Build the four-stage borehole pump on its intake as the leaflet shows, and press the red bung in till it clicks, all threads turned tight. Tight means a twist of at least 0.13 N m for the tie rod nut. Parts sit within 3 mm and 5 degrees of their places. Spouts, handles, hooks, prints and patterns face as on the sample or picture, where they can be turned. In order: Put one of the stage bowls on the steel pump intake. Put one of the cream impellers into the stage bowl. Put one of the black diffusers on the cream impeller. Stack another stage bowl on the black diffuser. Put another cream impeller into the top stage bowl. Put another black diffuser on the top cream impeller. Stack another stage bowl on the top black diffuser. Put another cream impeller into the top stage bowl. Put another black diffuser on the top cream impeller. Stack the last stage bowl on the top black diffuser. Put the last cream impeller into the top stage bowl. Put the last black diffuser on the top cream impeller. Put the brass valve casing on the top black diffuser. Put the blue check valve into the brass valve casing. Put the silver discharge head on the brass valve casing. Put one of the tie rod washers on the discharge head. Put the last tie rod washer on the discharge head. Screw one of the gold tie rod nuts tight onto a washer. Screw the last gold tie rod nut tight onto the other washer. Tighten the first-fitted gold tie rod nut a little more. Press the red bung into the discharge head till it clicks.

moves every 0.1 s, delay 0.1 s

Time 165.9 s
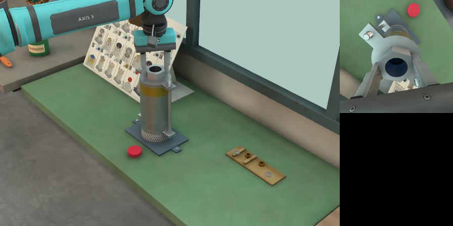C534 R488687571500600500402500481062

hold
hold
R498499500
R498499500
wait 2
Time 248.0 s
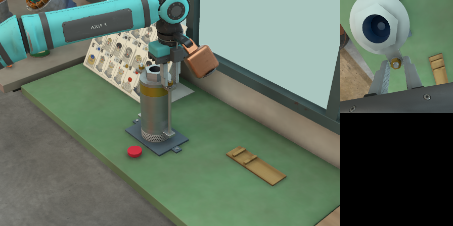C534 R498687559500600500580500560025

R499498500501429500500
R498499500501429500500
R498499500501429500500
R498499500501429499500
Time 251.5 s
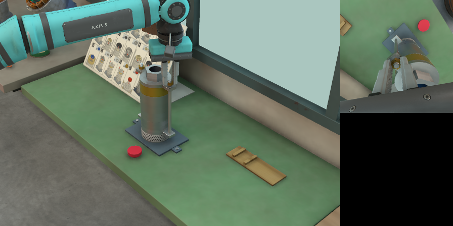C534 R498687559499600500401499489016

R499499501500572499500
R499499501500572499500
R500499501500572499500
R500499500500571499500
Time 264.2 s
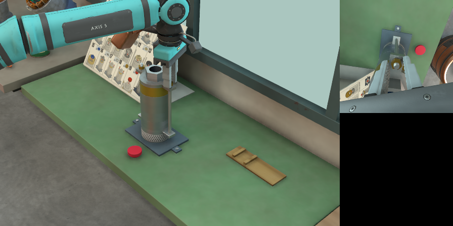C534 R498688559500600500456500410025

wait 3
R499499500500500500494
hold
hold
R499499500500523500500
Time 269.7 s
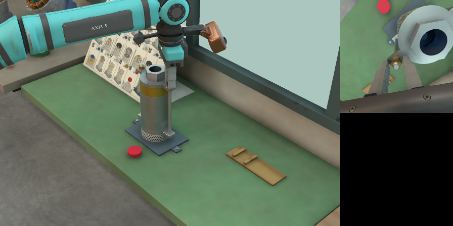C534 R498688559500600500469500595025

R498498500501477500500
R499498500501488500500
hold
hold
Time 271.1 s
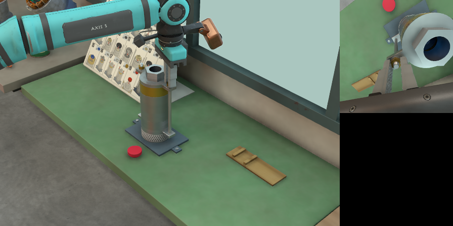C534 R498688559500600501468499595016

R498499500499563500500
R498499500499563500500
R498499500499563500500
R498499500499563500500
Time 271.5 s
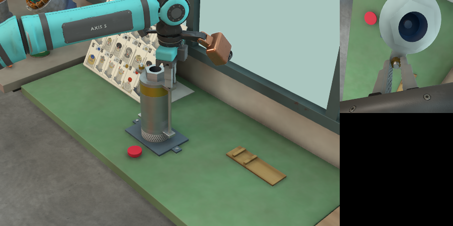C534 R498688559500600501539499592016

R498499500499563500500
R498499501499562500500
R499499501499562500500
R499499501500562500500
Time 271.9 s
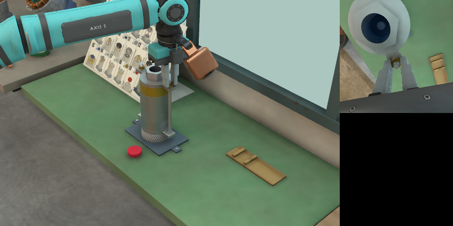C534 R498688559501600500590499543016

R499499501500563500500
R499499501500560500500
R499499501500543500500
R499499501500524500500
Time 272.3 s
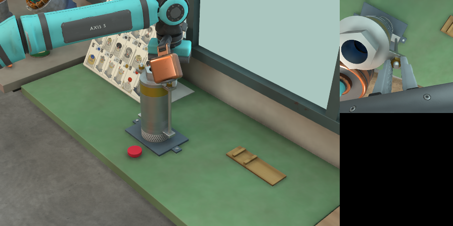C534 R498688559500600500597500475016

hold
hold
hold
hold
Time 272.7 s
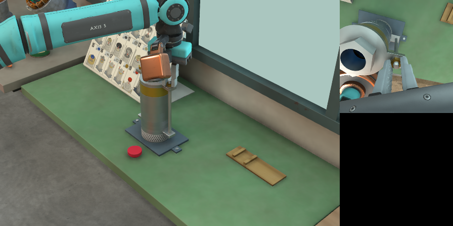C534 R498688559500600500593500463016

R499498500500500500500
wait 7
R498498500500500500510
R498498500500500500509
hold
hold
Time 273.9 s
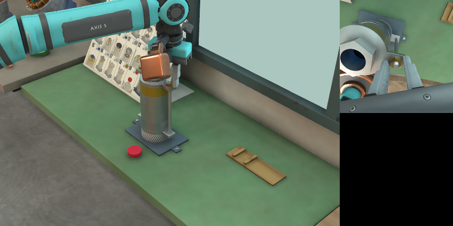C534 R498688559500600499593500462025

R499499500
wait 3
R499487501
R499477501
R499473502501497500500
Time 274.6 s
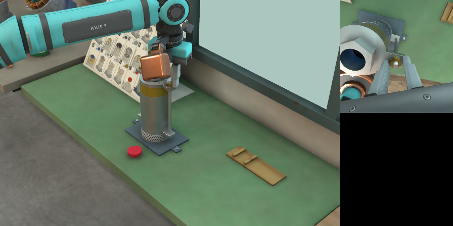C534 R498688559500600499593500462025

R497476503500493500500
R495482506500487500500
R491486509500481500500
R489490512500478500500
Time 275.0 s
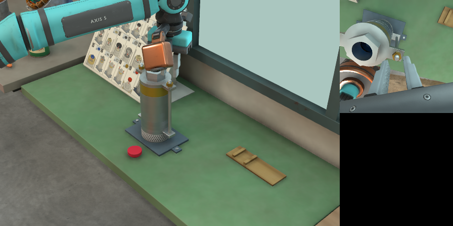C534 R498680560500600500595500469025

R487493514500476500500
R486495515500476500500
R486496515500475499500
R486497514501475499500
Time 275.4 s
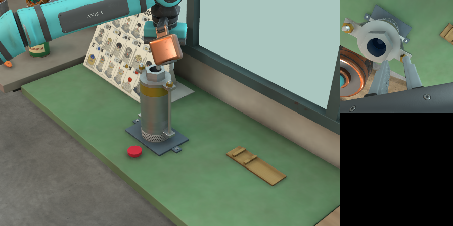C534 R494678564500600500600500495025

R486497515501475500500
R486498515500476500500
R486499515500476500500
R486500515500476500500
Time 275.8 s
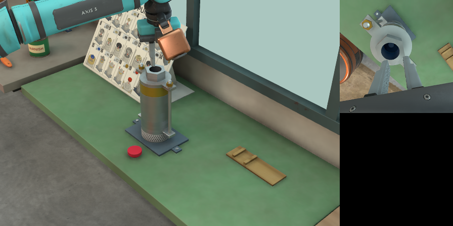C534 R490677569500600500597500524025

R486500514500476500500
R486500515500476500500
R486500515500476500500
R486501514500476499500
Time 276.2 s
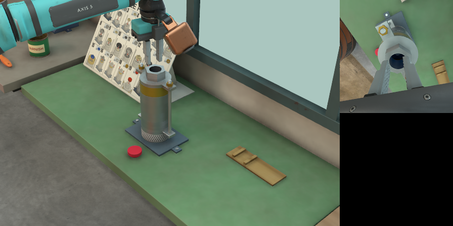C534 R486678574500600500587501550025

R486502514501476500500
R486503514501476500500
R486504514500476500500
R487505514500476500500
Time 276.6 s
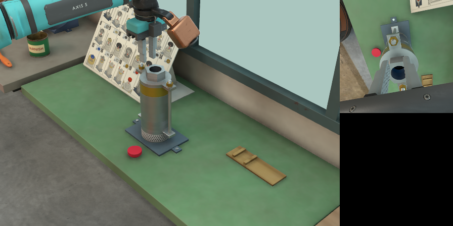C534 R481679579500600500569500572025

R488506513500477500500
R491507510500480500500
R493508506501485500500
R496510502501491500500
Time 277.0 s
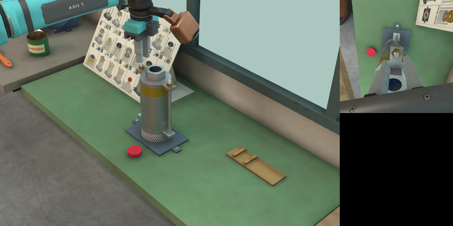C534 R478681583500600500548501588025

R497513500
R499515500
R499514500
R499510500
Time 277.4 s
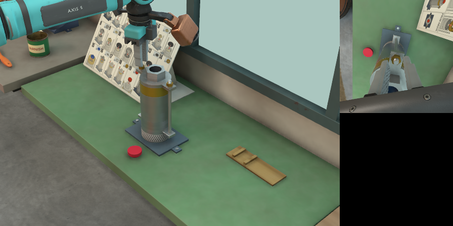C534 R477686584500600500541500591025

hold
hold
R499499500500500499483
hold
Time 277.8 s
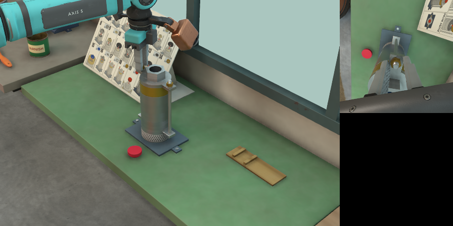C534 R477688584500600500541500591025

hold
hold
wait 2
R499499500500519500500
R499499500500539500500
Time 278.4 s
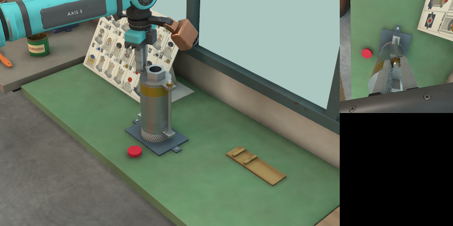C534 R477688583500600500541500591016

R499499500500554500500
R499499500500556500500
R499499501500541500500
R499499501500523500500
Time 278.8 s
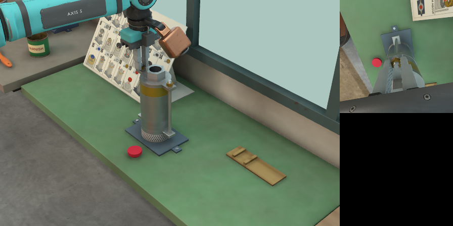C534 R477688583500600500579500561016

hold
R499499501500504500500
hold
hold
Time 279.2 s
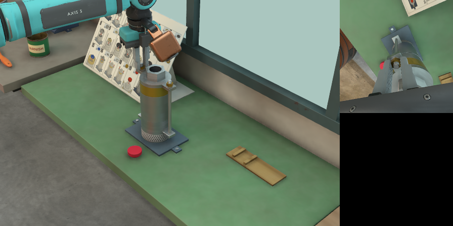C534 R477688583500600500589500545016

hold
R499499500500500500500
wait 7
R499499500500500500510
R499499500500500500509
hold
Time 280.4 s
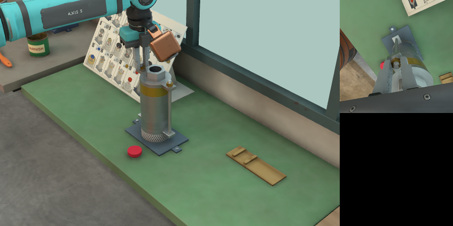C534 R477688583500600500589500545016

hold
hold
hold
R499488500500501500500
R499476499500500500500
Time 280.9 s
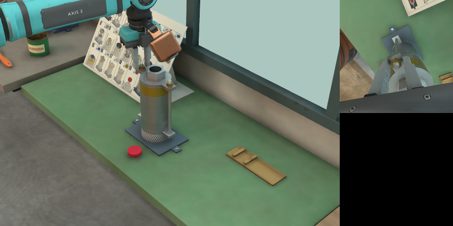C534 R477688583500600500589500545025

R497463490500495500500
R496458478500489500500
R493465461500485499500
R491479448500483500532
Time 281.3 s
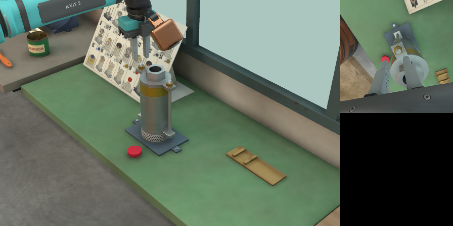C534 R477677579500600500586500551025

R490498440500482500500
R490513439500481500500
R491529445500481500500
R492540453500481500500
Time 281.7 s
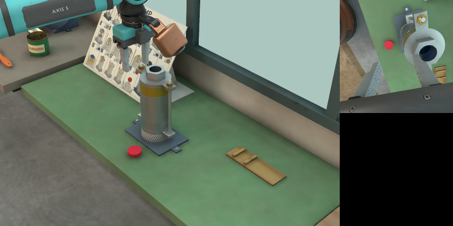C534 R474677560500600500574500568057

R494551466500482500500
R495558478500484499500
R497562489500489499500
R497564495
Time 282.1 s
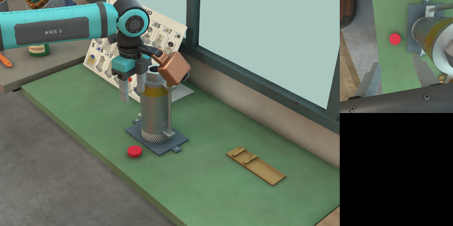C534 R473692550499600501560500580057

R498565499
R498564500
R499562500
R499559500
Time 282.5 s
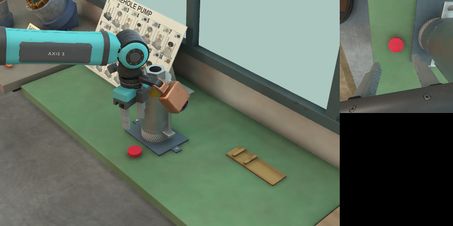C534 R472716549500600500556500583057

R499548500
R498535500
R498519500
hold
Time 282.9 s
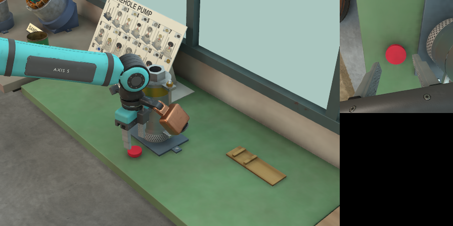C534 R472732548500600500556500583057

hold
hold
hold
R499506500
R498514501
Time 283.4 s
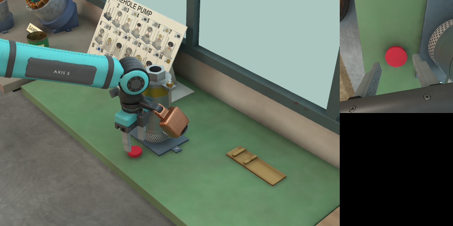C534 R472734548500600500556500583057

R498518501
R498517501
R499511500
hold
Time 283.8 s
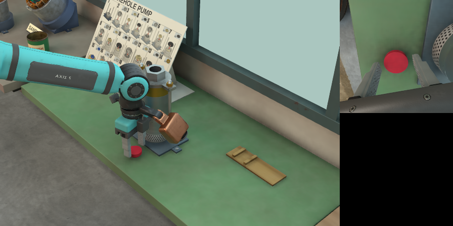C534 R472740549500600500556500583057

hold
R499499500499500500473
hold
hold
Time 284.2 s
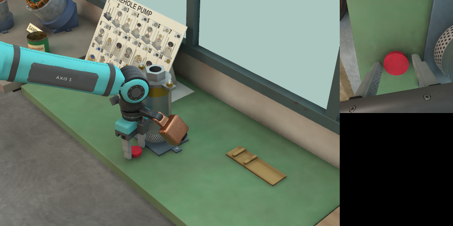C534 R472741549500600500556500583044

hold
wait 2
R499487500
R499474500
R498456500
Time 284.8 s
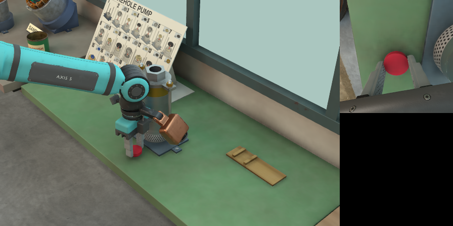C534 R472739549500600500556500583040

R498444500
R499435500
R499432500
R499431501
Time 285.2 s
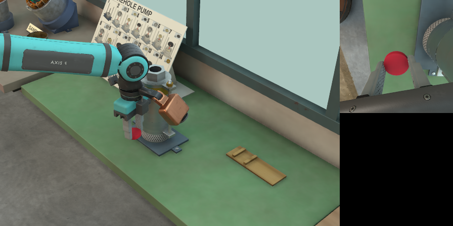C534 R472724549500600500556500583040

R500432502
R501432504
R504432507
R508434513
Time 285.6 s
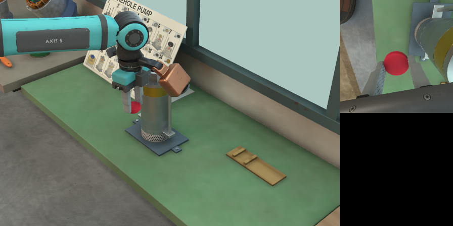C534 R473699549500600500556500583040

R512437519
R519446529
R525455538
R529474545
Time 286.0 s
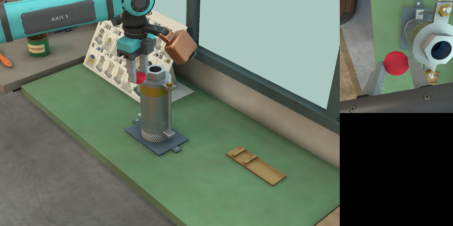C534 R477678556500600499556500583040

R530491546
R523506536
R515514523
R506512510
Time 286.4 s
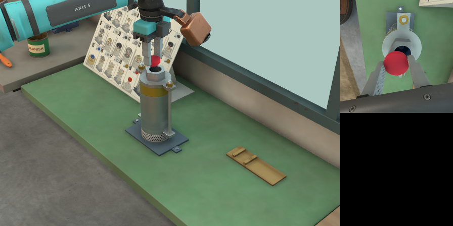C534 R487676570500600499556501583040

R501506504
hold
hold
hold
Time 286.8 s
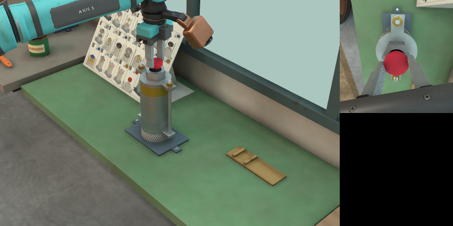C534 R488678571500600500556500583040

hold
R499502500
R499505501
R499507501
R499507500
R498506500
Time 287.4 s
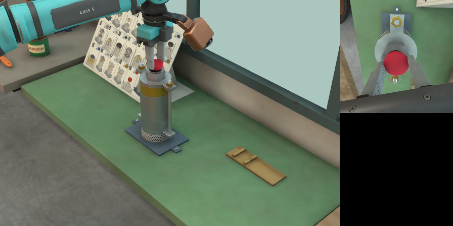C534 R488680572500600500556500583040

R498506500
R499508500
R499510500
R500512500
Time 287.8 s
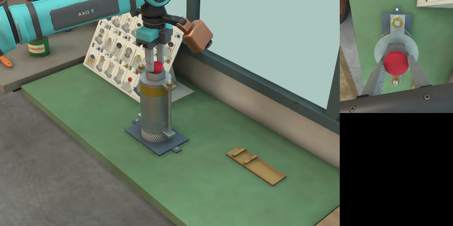C534 R488681571500600500556500583040

R500514500
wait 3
R500508500
R500504500
R500501500
R500498500
R499497500
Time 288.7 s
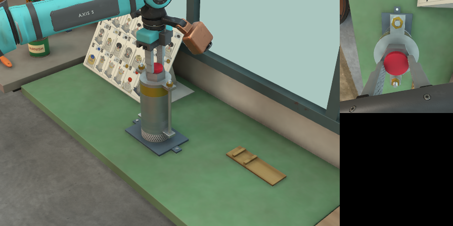C534 R488682571500600500556500583040

hold
hold
R499496500
hold
hold
R498498500
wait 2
R499498500500500500500
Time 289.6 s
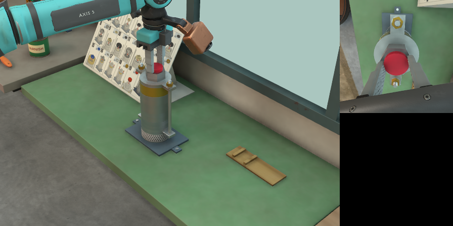C534 R488682571500600500556501583040

R499498500500500500512
hold
hold
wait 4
R498499500
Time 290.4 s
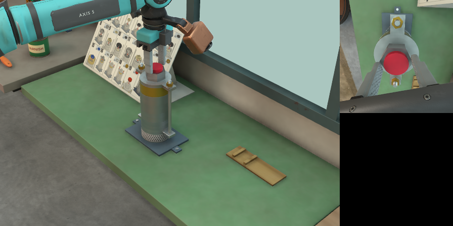C534 R488682571500600500556501583052

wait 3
R499488500
R500477500501500499500
R500463500
R499455500500500500528
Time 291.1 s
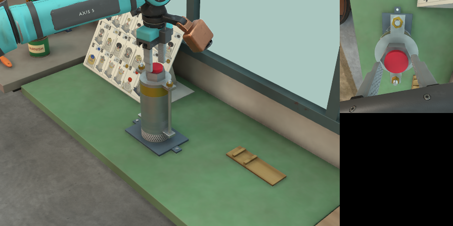C534 R488680571500600500556500583052

R499451501
R499452501
R499459500
R498468500
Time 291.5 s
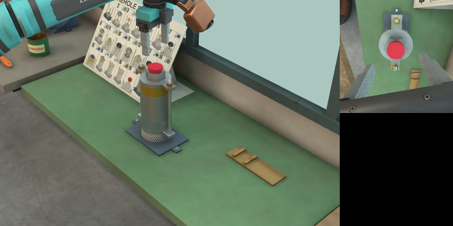C534 R488665572500600500556500583080

R498481500
hold
hold
hold
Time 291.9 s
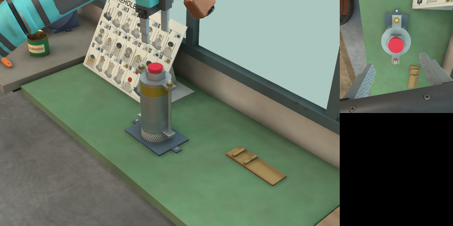C534 R488657572500600500556500583080

hold
hold
hold
hold
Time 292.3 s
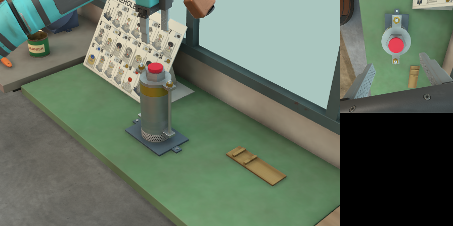C534 R488657572500600500556500583080

hold
hold
hold
hold
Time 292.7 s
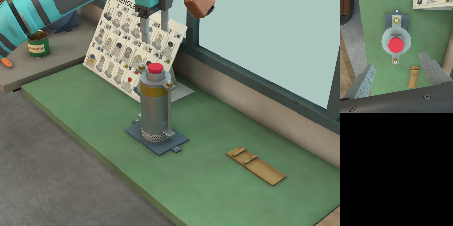C534 R488657572500600500556500583080

done
